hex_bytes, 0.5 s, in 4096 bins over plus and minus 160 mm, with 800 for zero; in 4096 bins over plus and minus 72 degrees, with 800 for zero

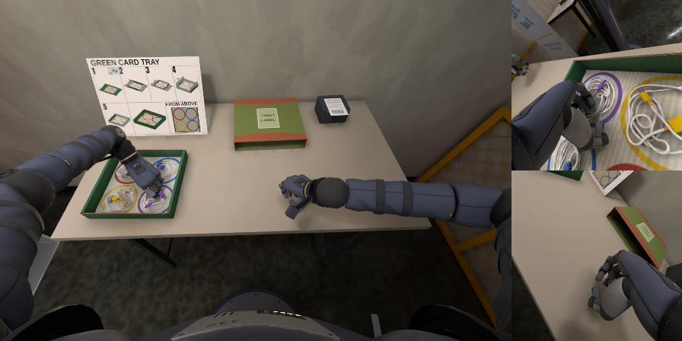R 111 622 324, 0 100 0, -52 0 85, 3, tips 17 34 107, 18 60 108, 6 43 74, -10 40 66, -21 39 60. L -372 659 377, 0 100 0, -74 1 67, 19, tips 17 -23 107, 17 -70 108, 6 -44 74, -10 -41 66, -22 -39 60. Base. Head 0 54. Camera 1460, 0 81 58, 100 0 0

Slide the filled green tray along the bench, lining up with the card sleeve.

800800800800800800F888008008008008008008008008008008008008008008007C77C154C8008007BCCDF800800800800800800800800800800800800800800800800800800800800
